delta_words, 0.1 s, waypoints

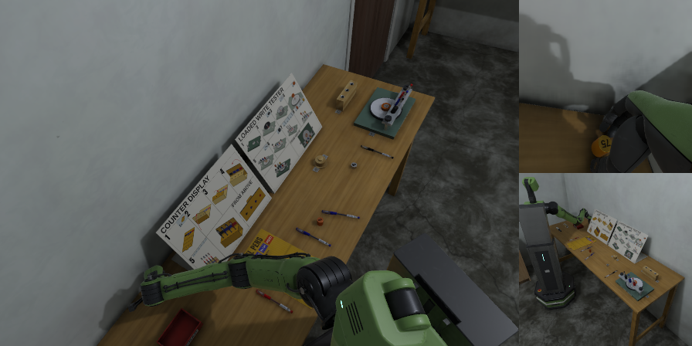R -511 1276 467, 0 100 0, -45 0 89, 40, tips 15 20 124, 24 75 126, 7 74 125, -10 40 66. Base. Camera 1294, -9 80 59, 99 11 0

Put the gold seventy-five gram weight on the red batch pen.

R up 1 near 1 tipaway 0 close 2t500502500i500498500m500498500r500500498 B500500500
